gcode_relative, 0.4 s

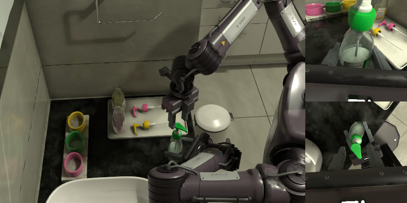R 417 16 1031, 0 5 -100, -51 -86 -4, 44. L 427 18 890, 93 -17 -34, -18 -98 0, 62. Base. Camera 225 827 2014, 22 -64 -73, -94 -33 0

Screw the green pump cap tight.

T1 G91 G1 X0.3 Y3.5 Z-47.4 A-2.6 B-0.1 C17.4 S44.5
T2 G91 G1 X0.1 Y0.3 Z-0.1 A0.0 B0.0 C0.0 S52.3
